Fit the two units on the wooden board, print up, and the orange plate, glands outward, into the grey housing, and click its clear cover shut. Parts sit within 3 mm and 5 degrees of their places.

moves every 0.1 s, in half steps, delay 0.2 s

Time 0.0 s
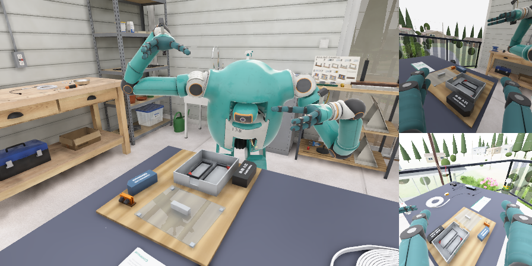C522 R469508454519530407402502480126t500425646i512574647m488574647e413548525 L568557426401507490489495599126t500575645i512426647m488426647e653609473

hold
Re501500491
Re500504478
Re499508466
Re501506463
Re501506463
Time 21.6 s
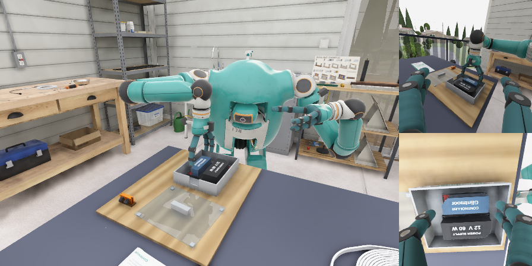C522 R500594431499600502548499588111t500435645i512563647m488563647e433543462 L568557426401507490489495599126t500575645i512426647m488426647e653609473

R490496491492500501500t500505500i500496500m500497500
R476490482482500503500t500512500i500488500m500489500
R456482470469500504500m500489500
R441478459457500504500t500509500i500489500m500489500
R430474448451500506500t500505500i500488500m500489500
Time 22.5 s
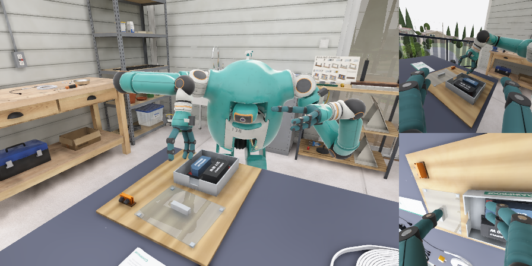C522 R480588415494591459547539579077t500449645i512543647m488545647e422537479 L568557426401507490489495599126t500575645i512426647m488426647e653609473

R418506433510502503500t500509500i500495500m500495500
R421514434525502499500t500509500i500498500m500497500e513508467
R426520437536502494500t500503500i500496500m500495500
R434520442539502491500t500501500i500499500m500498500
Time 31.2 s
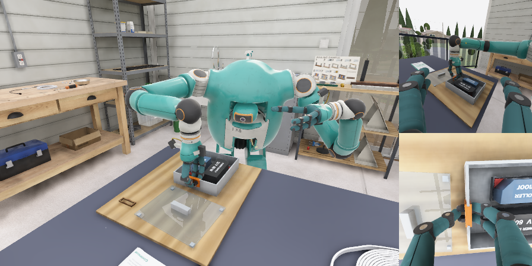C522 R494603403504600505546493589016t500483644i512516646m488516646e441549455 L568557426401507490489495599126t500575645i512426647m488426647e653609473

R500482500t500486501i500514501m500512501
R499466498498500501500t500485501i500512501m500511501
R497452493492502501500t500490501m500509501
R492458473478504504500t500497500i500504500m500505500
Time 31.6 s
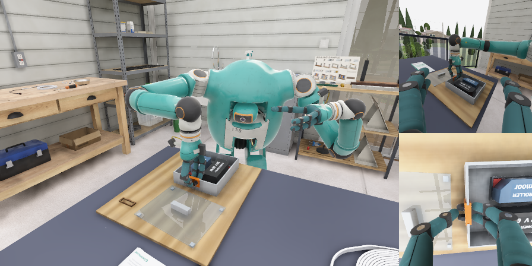C522 R494601403504600505546493589027t500477645i512521646m488521646e441548454 L568557426401507490489495599126t500575645i512426647m488426647e653609473

R485470452466506507500
R481484430470508505500
R477494419484508502500
R477506421504508500500
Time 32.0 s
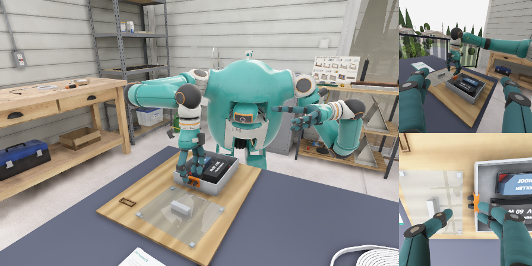C522 R492593396501599490548508587046t500468645i512531647m488530647e439544455 L568557426401507490489495599126t500575645i512426647m488426647e653609473

R479512429522508500500
R486514448523504499500
R492510469517502500500
R497504486509502501500
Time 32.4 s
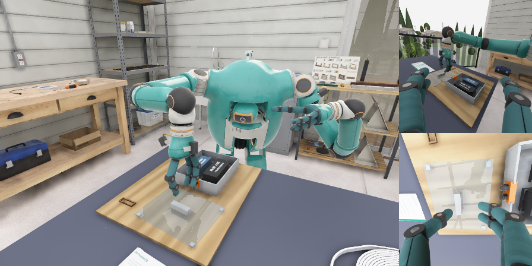C522 R487593379500600491554507584046t500468645i512531647m488531646e449544448 L568557426401507490489495599126t500575645i512426647m488426647e653609473

hold
R500500500500500500500
hold
hold
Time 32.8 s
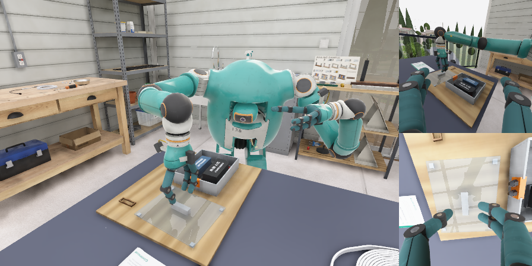C522 R486595375500600500555500584046t500468645i512531647m488531646e456544443 L568557426401507490489495599126t500575645i512426647m488426647e653609473

R500510500t500502500i500497500m500498500
R497520499502500499500t500504500i500495500m500495500
R499526498t500504500i500495500
R499528498502498499500t500504500i500495500m500495500
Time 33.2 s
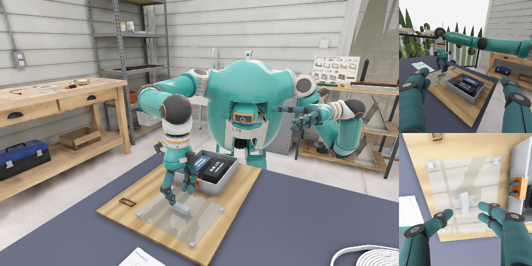C522 R486597375500600501555499584043t500469645i512529647m488529646e456545443 L568557426401507490489495599126t500575645i512426647m488426647e653609473

R499528498t500504500i500495500m500495500
R500526500t500504500i500495500m500495500
R500520500t500504500i500495500m500495500
R500514500t500504500i500495500m500495500
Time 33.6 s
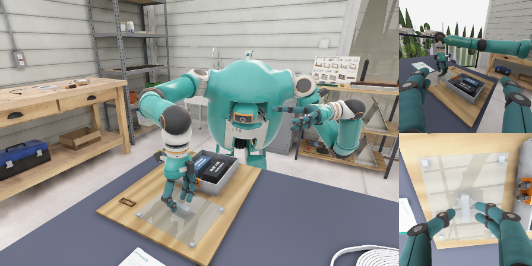C522 R486602375501600501554498584033t500473645i512524647m488524646e457547443 L568557426401507490489495599126t500575645i512426647m488426647e653609473

R500508500t500504500i500495500m500496500
Rt500504500i500495500m500496500
Rt500504500i500495500m500495500
Rt500504500i500495500
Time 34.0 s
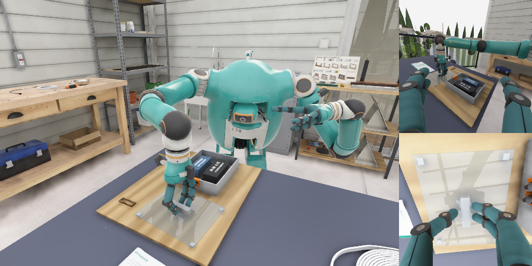C522 R486605375501600501554499584023t500478645i512518647m488519646e457549443 L568557426401507490489495599126t500575645i512426647m488426647e653609473

Rt500504500i500495500m500495500
Rt500504500i500499499m500495500
Rt500504500m500495500
R498492501t500504499i500495498m500497499
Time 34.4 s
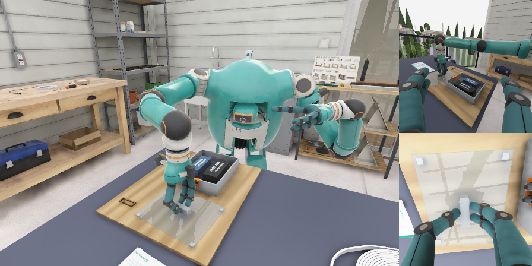C522 R486605375501600501554498584014t500483645i512514647m488514647e457549443 L568557426401507490489495599126t500575645i512426647m488426647e653609473

R498482501t500516492i500485494m500488494
R501462504500496500500t500527485i500476490m500478489
R507446512500488500500t500531481i500474487m500475487
R516436535500468500500i500474487
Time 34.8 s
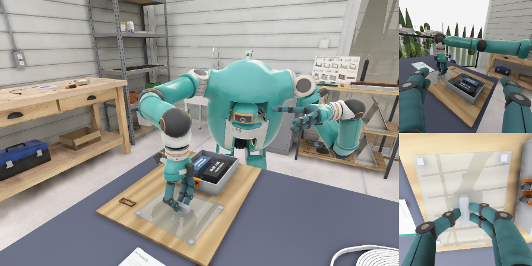C522 R486602375501600502554498584011t500485645i512513646m488512646e456548443 L568557426401507490489495599126t500575645i512426647m488426647e653609473

R525434557500446500500
R529452574500430500500
R535476585500420500500
R536492587502416499500
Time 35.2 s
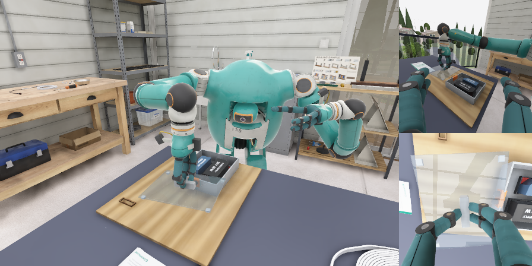C522 R490588385500600501525499597009t500486644i512512646m488512646e452542446 L568557426401507490489495599126t500575645i512426647m488426647e653609473

R537498589502416499500
R538504590502416499500
R535508589502416499500
R535510585501418497500
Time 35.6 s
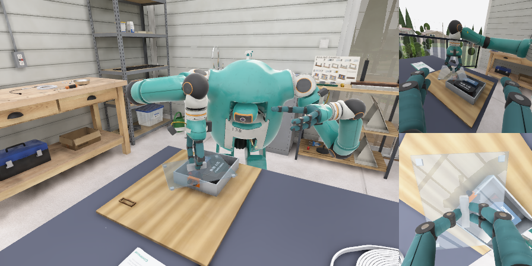C522 R498587404500600500463500593009t500486644i512512646m488512646e443542452 L568557426401507490489495599126t500575645i512426647m488426647e653609473

R533510579501424497500
R525506559502444499500e490496508
R516504537502464499500e495494504
R507502517500482500500e500502500
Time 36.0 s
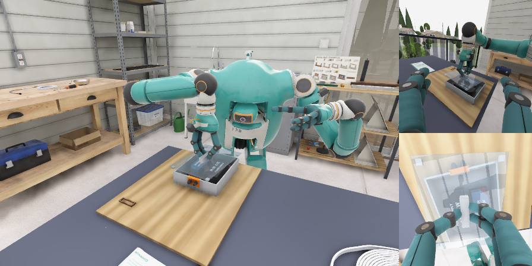C522 R505589422501600501418500557009t500486644i512512646m488512646e439543456 L568557426401507490489495599126t500575645i512426647m488426647e653609473

Re500504500
R500500500
hold
hold
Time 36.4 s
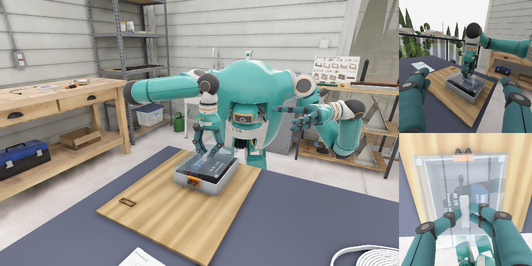C522 R506589425501600501411500547009t500486644i512512646m488512646e439543456 L568557426401507490489495599126t500575645i512426647m488426647e653609473

hold
R500504500501500504500
R503510501500502506500
R503516501499502509500
R501520502500500511500
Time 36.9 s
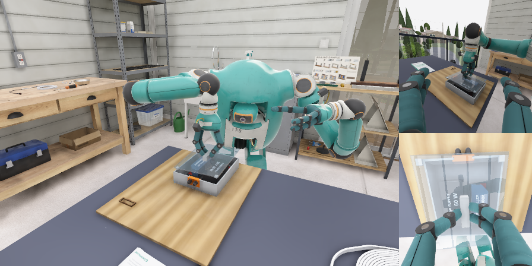C522 R506590425499600501412499547009t500486644i512512646m488512646e439543456 L568557426401507490489495599126t500575645i512426647m488426647e653609473

R500516500499500509500t500529483m500475487
R500510500
R500510500
R500510500
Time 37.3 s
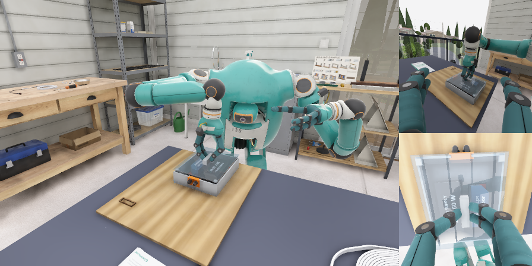C522 R506593425493600501412493547009t500486644i512512646m488512646e442545453 L568557426401507490489495599126t500575645i512426647m488426647e653609473

R500510500
R500512500
R501516502
R501520502
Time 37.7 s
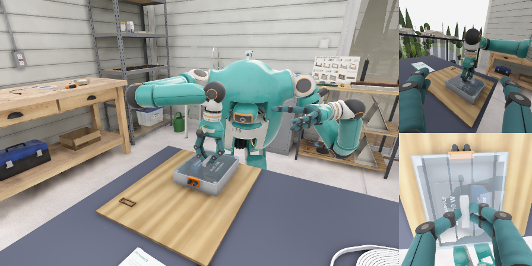C522 R506595425492600500412493548009t500486644i512512646m488512646e442545453 L568557426401507490489495599126t500575645i512426647m488426647e653609473

R500524500
R500526500
R501526502
R501524502
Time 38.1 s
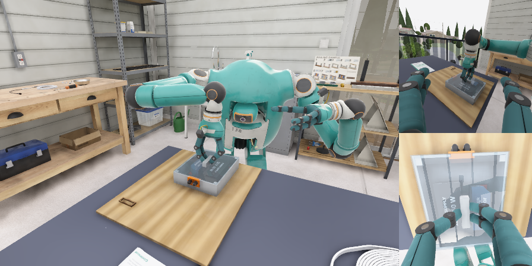C522 R506596425492600500412493548009t500486644i512512646m488512646e442546453 L568557427401507490489495599126t500575645i512426647m488426647e653609473

R499516503
R501506502
R501498502
R501492502
R501492502
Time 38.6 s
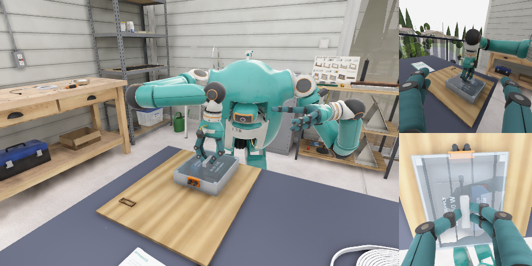C522 R506596425492600500412493548009t500486644i512512646m488513646e442546453 L568557426401507490489495599126t500575645i512426647m488426647e653609473

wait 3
R500496500t500516493i500486495m500487495
R500498500t500501500i500499500m500499500
R500500500t500499500i500501500m500501500
Rt500497500i500502500m500503500
R500494500t500497499i500503499m500503499
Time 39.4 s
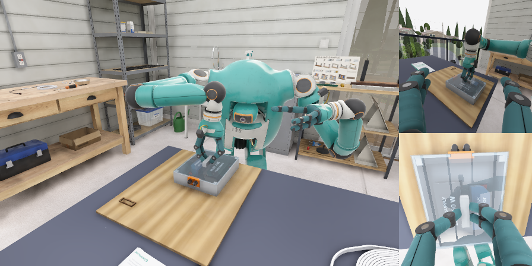C522 R506595425492600501412493547011t500485644i512513647m488513646e442546453 L568557426401507490489495599126t500575645i512426647m488426647e653609473

R500482500499500498500t500492500i500510500m500509500
R502460493488500496500t500488501i500513500m500512500
R501444487474498495500t500491501
R501438480462498491500t500494501
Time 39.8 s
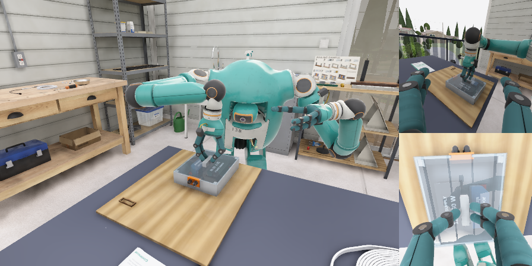C522 R506592425493600499412495548023t500479644i512519646m488519646e441543454 L568557426401507490489495599126t500575645i512426647m488426647e653609473

R502444478456498487500m500503500
R503448475454498488500
R502454478457498489500e476482531
R502466484469498493500e480482525
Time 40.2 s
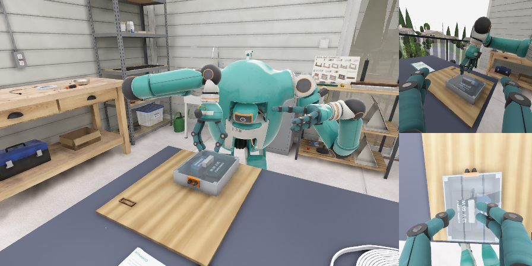C522 R507581421500597474412512546039t500472645i512528647m488527646e437539458 L568557426401507490489495599126t500575645i512426647m488426647e653609473

R502478488481500495500e487490516
Re494498507
hold
R500500500
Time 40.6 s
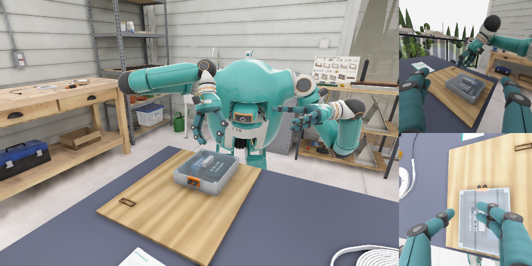C522 R507572416506587451413528540039t500471646i512528647m488528646e433535463 L568557426401507490489495599126t500575645i512426647m488426647e653608474

hold
hold
hold
hold
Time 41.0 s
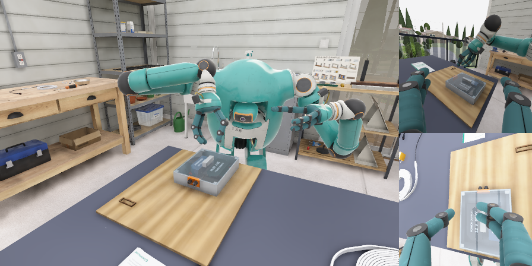C522 R507572416506587451413529540039t500471646i512528647m488528646e433536463 L568557426401507490489495599126t500575645i512426647m488426647e653608474

hold
hold
hold
hold
